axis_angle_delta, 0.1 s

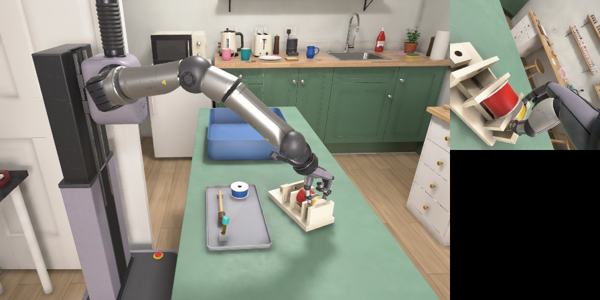R 651 -312 83, 5 -13 -99, 92 39 -1, 25, tips 12 13 104, 12 64 105, 5 38 53, -8 36 47. Base. Camera 385 -1049 583, 1 90 -43, 100 -2 -1

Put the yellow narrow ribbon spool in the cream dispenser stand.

position: -0.1 -0.1 -1.1; rotation: 0.82 0.57 0.03 2.3; gripper: 1.1; thumb: 0.1 0.1 0.0; index: 0.1 -0.1 0.0; middle: 0.0 0.0 0.1; ring: 0.0 0.0 0.0
base: 0.0 0.0 0.0
